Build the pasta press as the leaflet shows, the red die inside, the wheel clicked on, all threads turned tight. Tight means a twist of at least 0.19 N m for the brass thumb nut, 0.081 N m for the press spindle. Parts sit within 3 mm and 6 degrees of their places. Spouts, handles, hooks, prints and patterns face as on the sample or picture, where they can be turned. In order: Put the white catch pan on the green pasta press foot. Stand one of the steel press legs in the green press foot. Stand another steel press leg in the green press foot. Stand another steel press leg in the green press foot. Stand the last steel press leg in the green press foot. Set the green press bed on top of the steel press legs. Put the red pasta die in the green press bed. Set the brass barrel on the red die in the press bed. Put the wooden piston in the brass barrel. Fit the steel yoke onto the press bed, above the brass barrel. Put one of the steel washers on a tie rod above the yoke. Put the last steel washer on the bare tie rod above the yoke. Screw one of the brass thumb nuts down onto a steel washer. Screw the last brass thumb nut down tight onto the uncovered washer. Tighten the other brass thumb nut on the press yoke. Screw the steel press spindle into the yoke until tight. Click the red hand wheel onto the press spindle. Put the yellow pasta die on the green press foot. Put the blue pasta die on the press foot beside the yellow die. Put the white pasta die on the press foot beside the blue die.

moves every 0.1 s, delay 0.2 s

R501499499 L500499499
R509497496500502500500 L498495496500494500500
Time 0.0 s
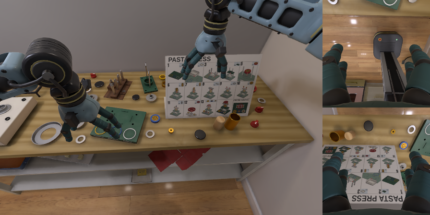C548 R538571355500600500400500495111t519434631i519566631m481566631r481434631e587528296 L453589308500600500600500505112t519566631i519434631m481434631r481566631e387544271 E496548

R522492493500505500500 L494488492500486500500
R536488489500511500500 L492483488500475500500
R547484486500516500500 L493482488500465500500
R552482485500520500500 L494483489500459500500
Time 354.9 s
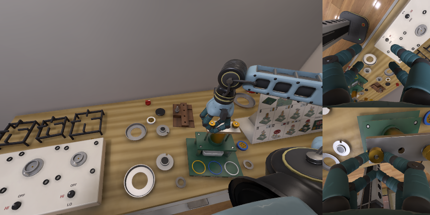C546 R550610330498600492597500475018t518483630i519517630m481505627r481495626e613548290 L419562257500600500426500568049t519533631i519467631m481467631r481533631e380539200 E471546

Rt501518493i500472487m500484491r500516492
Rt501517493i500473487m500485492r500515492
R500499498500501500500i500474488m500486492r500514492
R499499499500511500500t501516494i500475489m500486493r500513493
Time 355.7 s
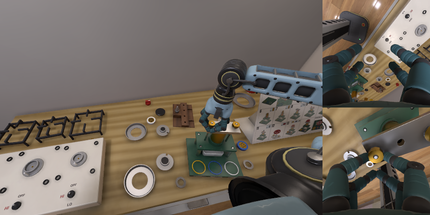C546 R549610331495600493584500446019t517482630i519518630m481505627r481495627e613549290 L419562257500600500426500568049t519533631i519467631m481467631r481533631e380540200 E471546

Rt501511496i499483493m500492496r500508496
Rt501512496i499482493m500491496r500509496
Ri499482493m500491495
Rt500506498i499491497m500495498r500504498
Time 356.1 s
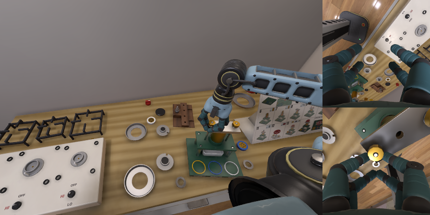C546 R548610331495600493579500439017t518483630i519516630m481506627r481494627e613549291 L419562257500600500426500568049t519533631i519467631m481467631r481533631e380540200 E471546

Rt500499500i500500499m500501500r500500499
Rt500498500i500502500m500502500r500498500
Rt500496500i500504500m500504500r500496500
R501500499t500494500i500506500m500511501r500489501
Rt501493500i500507500m500513502r500487502
Rt501497501i500504501m500512503r500489503
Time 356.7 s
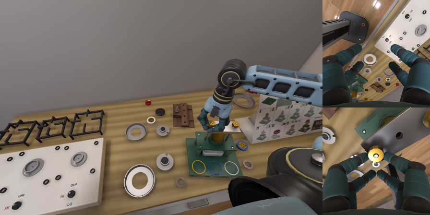C546 R549610331495600493579500439026t518478630i519521630m481511628r481489628e613549290 L419562257500600500426500568049t519533631i519467631m481467631r481533631e380540200 E471546

Rt501500500i500501500r500492502
R502498499500491500500t500501500i500499500m500505501
R504496500500477500500t500501500i500499500r500497501
R507494500500465500500
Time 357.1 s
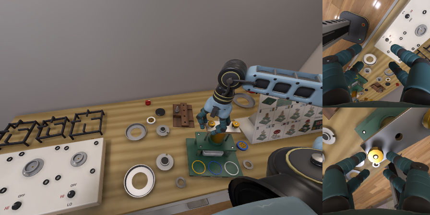C546 R549610331495600493581500441033t519475631i519525631m481522631r481478630e613549290 L419562257500600500427500568049t519533631i519467631m481467631r481533631e380540200 E471546

R507494500500460500500
R506495500500467500500
R504497500500480500500
R502499499
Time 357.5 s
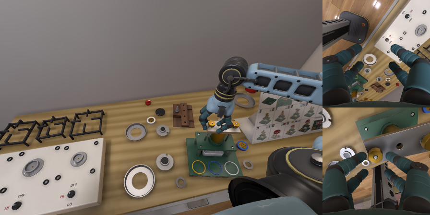C546 R551608332498600492598500479032t518476631i519524631m481524631r481476631e613549290 L419562257500600500426500568049t519533631i519467631m481467631r481533631e380540200 E471546

hold
hold
R499500497
R498499496t500504500i500496500m500496500r500505500
R498499496
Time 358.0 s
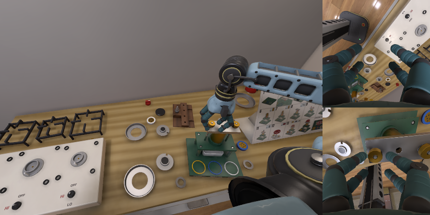C546 R551608332499600492599500486032t518476631i519524631m481524631r481476631e613549290 L419562257500600500426500568049t519533631i519467631m481467631r481533631e380540200 E471546

Rt500504500i500496500m500496500r500505500
Rt500504500i500496500m500496500r500505500
Rt500504500i500496500m500496500r500505500
Rt500502500i500498500m500496500r500505500
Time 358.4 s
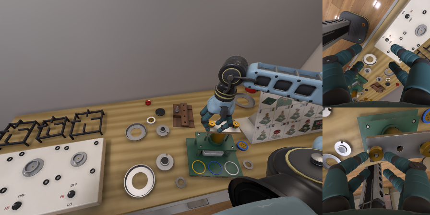C546 R551608331499600492599500486023t518480631i519520631m481520631r481481631e613549291 L419562257500600500426500568049t519533631i519467631m481467631r481533631e380540200 E471546

Rt500499500i500501500m500496500r500505500
Rm500496501r500505500
Rm500496501r500505500
Rm500496500r500505500
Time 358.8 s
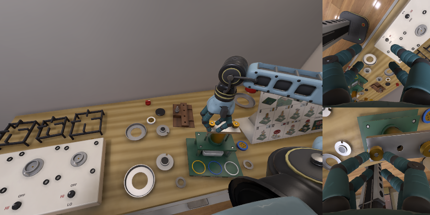C546 R551608331499600492599500486023t518481631i519520631m481515631r481487631e613549291 L419562257500600500427500568049t519533631i519467631m481467631r481533631e380540200 E471546

Rm500495500r500505500
Rm500494500r500505500
Rm500495500r500504500
Rm500495500
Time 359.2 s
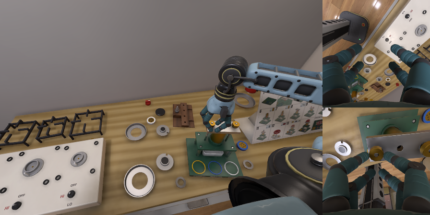C546 R551608331499600492599500486023t518480631i519520631m481510631r481493631e613549291 L419562257500600500426500568049t519533631i519467631m481467631r481533631e380540200 E471546

Rt500512496i500482493m500483491r500516491
Rt500523489i500466482m500468478r500532477
R500500499t500530483i500457471m500460465r500540464
R500503499t500524488i500464478m500465472r500536471
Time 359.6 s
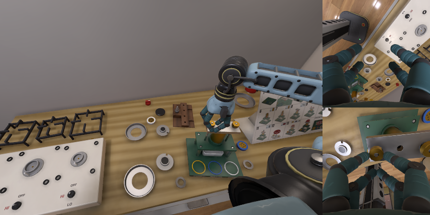C546 R551608331499600492599500486018t518483630i519517630m481506631r481495631e613549290 L419562257500600500426500568049t519533631i519467631m481467631r481533631e380540200 E471546

R500507499500502500500i500466478m500464470r500537470
R498507499500511500500t500522488i500466477m500463470r500537469
R497507500500520500500t500523487i500465476m500463468r500538467
R498507500499518501500i500464475m500462467
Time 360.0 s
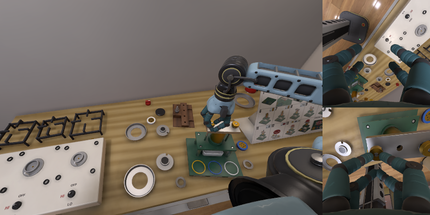C546 R551608331499600493599500484008t518488628i519513628m481505630r481496630e613549291 L419562258500600500426500568049t519533631i519467631m481467631r481533631e380540201 E471546

Rt502524486m500461466r500539465
Ri500463474
hold
hold
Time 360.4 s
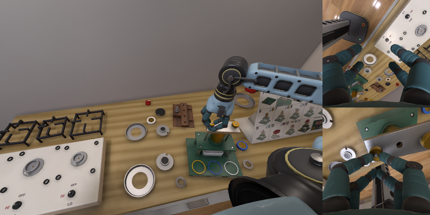C546 R550608332498600494595500468008t517488628i519512628m481505630r481496630e613548291 L419562258500600500426500568049t519533631i519467631m481467631r481533631e380540201 E471546

R500504499t501522488i500467478m500465470r500536470
R500501499t501509496i500482492m500483488r500517488
Rt501494502i500503501m500509499r500490499
Rt501488503i500512503m500518501r500480501
Rt501486503i500514503
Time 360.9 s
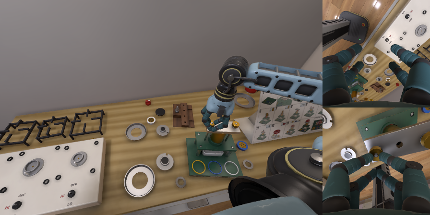C546 R550608331497600493595500467008t517488628i519512628m481507629r481495629e613548290 L419562258500600500427500568049t519533631i519467631m481467631r481533631e380540200 E471546

Rt501485503i500516503
Rt501495501i500510502
Rt501501500i500502500
R500499498i500498500
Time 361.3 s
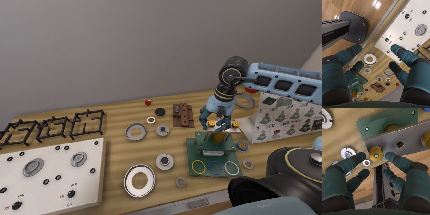C546 R550608331497600492594500467037t518473631i519527631m481523631r481477631e613548290 L419562257500600500427500568049t519533631i519467631m481467631r481533631e380540200 E471546

R501493498500498500500t500502500m500501500
R504482499500494500500i500498500
R508476501500485500500t500499500m500502500r500499500
R511478501500474500500t500499500
